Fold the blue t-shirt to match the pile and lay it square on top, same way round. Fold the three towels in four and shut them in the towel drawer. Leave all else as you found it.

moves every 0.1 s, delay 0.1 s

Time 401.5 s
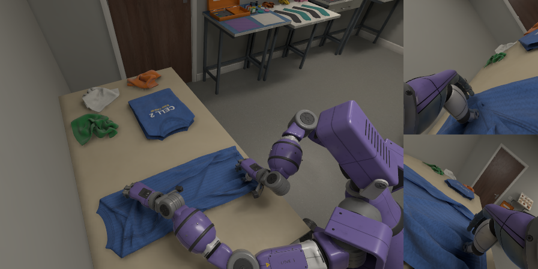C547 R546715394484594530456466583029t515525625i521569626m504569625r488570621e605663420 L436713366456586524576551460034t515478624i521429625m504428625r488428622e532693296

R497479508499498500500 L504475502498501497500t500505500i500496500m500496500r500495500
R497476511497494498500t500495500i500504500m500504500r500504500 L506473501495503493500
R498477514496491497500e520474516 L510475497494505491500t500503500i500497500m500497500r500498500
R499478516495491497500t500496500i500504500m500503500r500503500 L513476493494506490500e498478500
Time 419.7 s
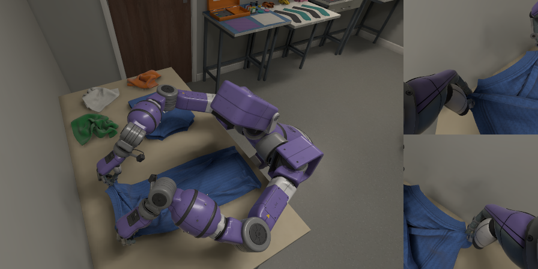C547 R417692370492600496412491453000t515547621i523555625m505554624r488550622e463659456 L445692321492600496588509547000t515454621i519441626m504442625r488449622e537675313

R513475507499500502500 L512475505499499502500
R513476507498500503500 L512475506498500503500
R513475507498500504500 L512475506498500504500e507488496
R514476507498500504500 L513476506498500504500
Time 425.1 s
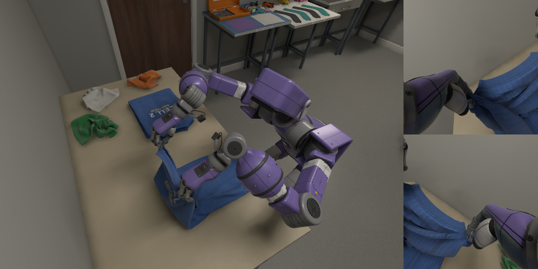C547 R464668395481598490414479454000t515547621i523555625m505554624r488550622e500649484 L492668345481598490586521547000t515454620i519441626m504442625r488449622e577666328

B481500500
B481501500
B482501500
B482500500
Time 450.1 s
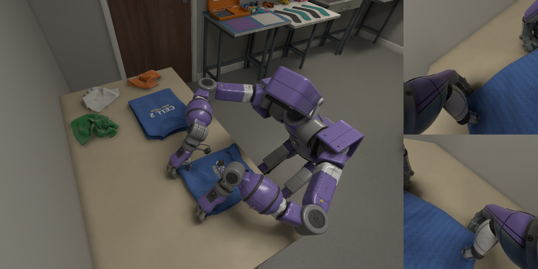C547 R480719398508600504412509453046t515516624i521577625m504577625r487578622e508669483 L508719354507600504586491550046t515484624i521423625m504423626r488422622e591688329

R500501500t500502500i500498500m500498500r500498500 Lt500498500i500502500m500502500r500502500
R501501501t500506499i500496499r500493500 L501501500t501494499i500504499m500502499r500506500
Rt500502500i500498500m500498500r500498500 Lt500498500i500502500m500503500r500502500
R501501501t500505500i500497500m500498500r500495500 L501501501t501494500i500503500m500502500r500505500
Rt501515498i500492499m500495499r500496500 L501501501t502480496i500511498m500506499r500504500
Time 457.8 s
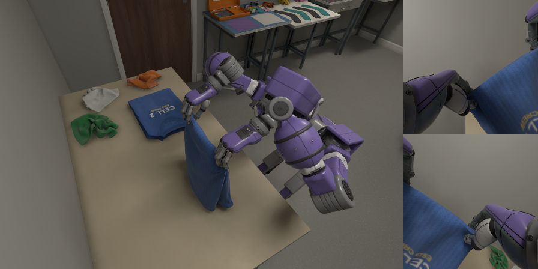C547 R492642404472595485417468455002t520541623i523560626m504556626r487551622e516641488 L517642358472595484583532545002t519458622i523440626m505441626r488449622e594648332

R494465497498500505500e504490488 L493465496498500505500
R494470497498500504500e502494486 L493471496498500504500
R494477497498500504500e502495490 L494476497498500504500
R495482498e503495493 L495482497498500503500
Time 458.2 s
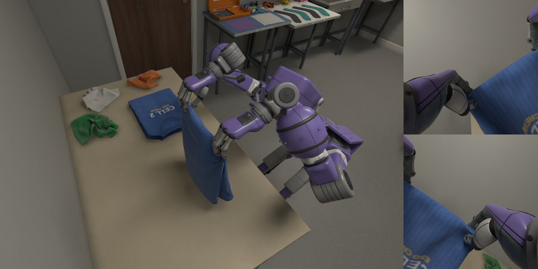C547 R489629403466592482419462456002t520541623i523560626m504556626r487551622e518637484 L515629357466592482581538544002t519458622i523440626m505441626r488449622e592642337

R497487498499500502500 L497487498
R499494499 L498494499499500501500
R499498499499501501500
hold
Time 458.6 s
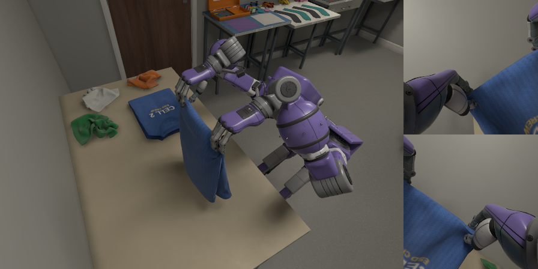C547 R488622402463591480420458456002t520541623i523560626m504556626r487551622e519636481 L513622356463591480580542543002t519457622i523440626m505441626r488449622e592639339

hold
hold
hold
hold
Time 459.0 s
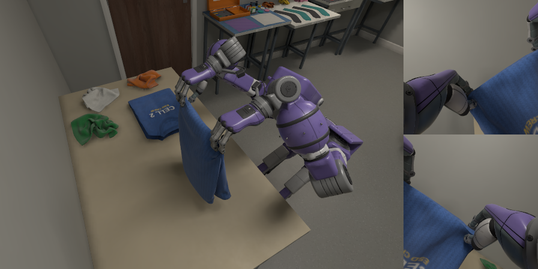C547 R487622402463591480420458457002t520541623i523560626m504556626r487551622e519636481 L512622356463591480580542543002t519457622i523440626m505441626r488449622e592639339

hold
hold
hold
hold
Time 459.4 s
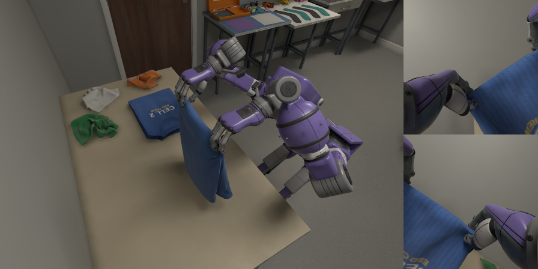C547 R487622402463591480420458457002t520541623i523560626m504556626r487551622e519636481 L512622356463591480580542543002t519457622i523440626m505441626r488449622e592639339

hold
hold
hold
hold
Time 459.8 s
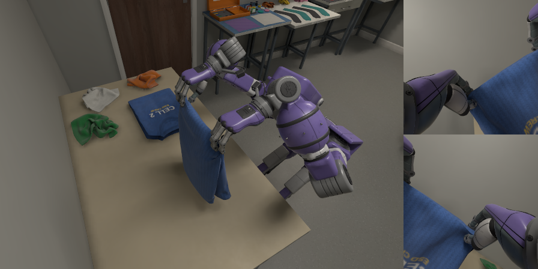C547 R487622402463591480420458457002t520541623i523560626m504556626r487551622e519636481 L512622356463591480580542543002t519457622i523440626m505441626r488449622e592639339

hold
hold
hold
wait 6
R502501498 L501501497500501500500
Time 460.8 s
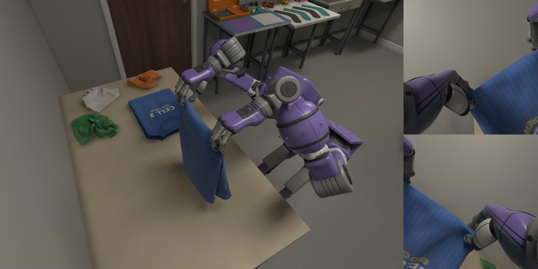C547 R487622402463591480420458457002t520541623i523560626m504556626r487551622e519636481 L512622356463591480580542543002t519457622i523440626m505441626r488449622e592639339

R504503494500501500500 L501503493500502500500
R506505489500502499500 L502505488501503500500
R507506486500503499500 L502506484501504499500
R509507483501504500500 L503507480500504499500
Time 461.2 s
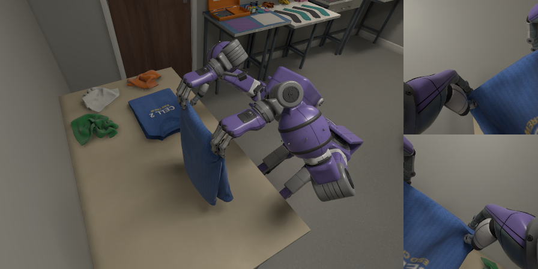C547 R489624399463591481419458459002t520541623i523560626m504556626r487551622e519635480 L513623352463591481581542541002t519457622i523440626m505441626r488449622e593641337

R512508479501505500500 L504508476500505500500
R515510475500506499500 L504511472500506500500
R516511472500507499500 L505512468501507499500
R516512471500508499500 L505513467501507499500
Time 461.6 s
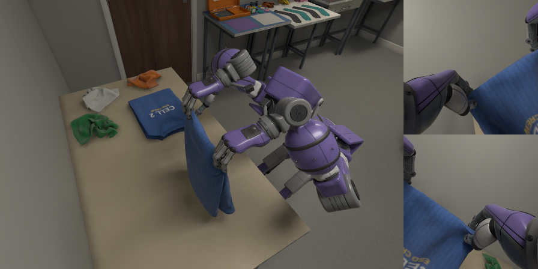C547 R494627390463591484416459465002t520541623i523560626m504557626r487551622e520634472 L514627342462591484584541535002t519457622i523440626m505441626r488449622e597646331

R516512471500507499500 L505513466500507499500
R517513470500507499500 L505513466500507499500
R516513471501507499500 L505512467500507499500
R516512471500507500500 L505512467500507499500
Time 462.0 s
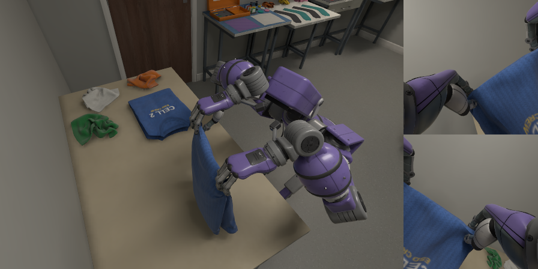C547 R500633378463592488412461474002t520541623i523560626m504557626r487551622e525632459 L516633329462592489588539526002t519457622i523440626m505441626r488449622e603653326

R516512472500507500500 L505512467500507499500
R515511474500506499500 L504511470501507499500
R513510477500506499500 L504510473501506500500
R510508481500505500500 L503508479500505500500
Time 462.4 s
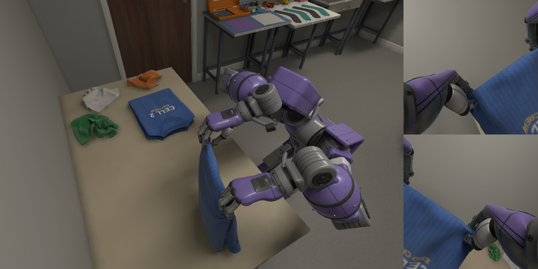C547 R507637367463593492409462482002t519541623i523560626m504557626r487551622e531631446 L518637316463593493591538518002t519457622i523440626m505441626r488449622e606658323

R509507484500504500500e516496484 L503507483500504500500
R506505489500503500500e514493490 L502505487
R505503492500502500500e511494493 L502503490500502500500
hold
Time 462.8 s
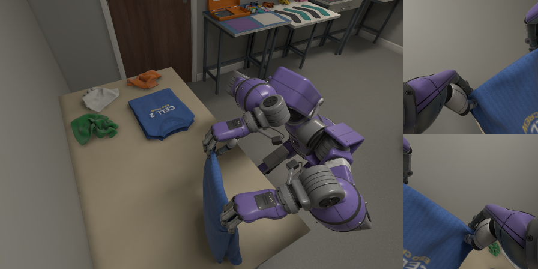C547 R510640362463593495408462487002t519541623i523560626m504557626r487551622e538630438 L519640309462593495592538514002t519457622i523440626m505441626r488449622e608660322

hold
hold
hold
L500500500
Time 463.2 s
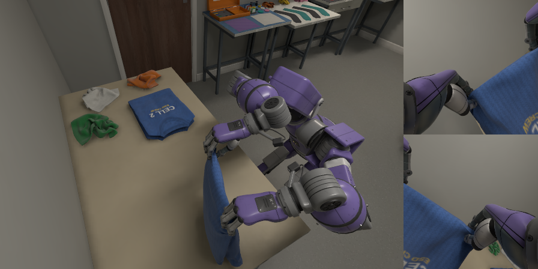C547 R510640361463593495408462487002t519541623i523560626m504557626r487551622e539630437 L519640308462593495592538512002t520457622i523440626m505441626r488449622e608660322

hold
hold
L500500500
hold
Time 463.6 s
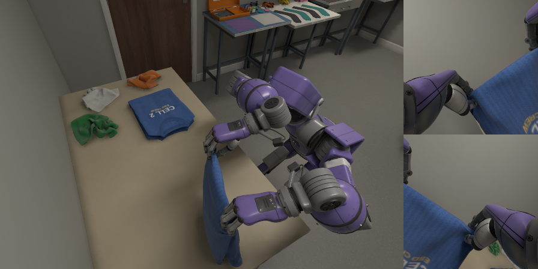C547 R510640361463593495408462487002t519541623i523560626m504557626r487551622e539630437 L519640308462593495592538512002t520457622i523440626m505441626r488449622e608660322

Re496508495
Re493515492
R500501499e493519489
Re494520488
